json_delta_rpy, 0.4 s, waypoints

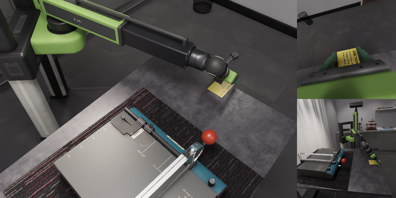R 823 -324 12, 46 47 -76, 72 -70 0, 77. Camera 439 -1163 909, 2 63 -77, 100 -4 -1

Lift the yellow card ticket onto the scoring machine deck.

{"arm": {"position": {"x": -0.1, "y": 0.0, "z": 8.6}, "grip": 0.67}}
